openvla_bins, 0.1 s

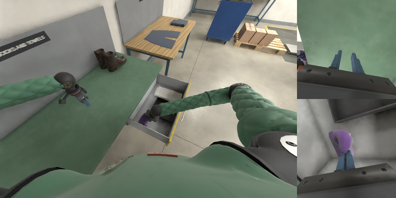R -1 179 881, -28 44 85, 85 52 1, 4. L -425 28 675, 0 58 81, -83 -46 33, 30. Base. Head -8 54. Camera 917, 0 -58 -81

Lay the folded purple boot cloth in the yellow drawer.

136 135 131 130 126 130 12 128 128 128 128 128 128 69 128 128 128 128 128
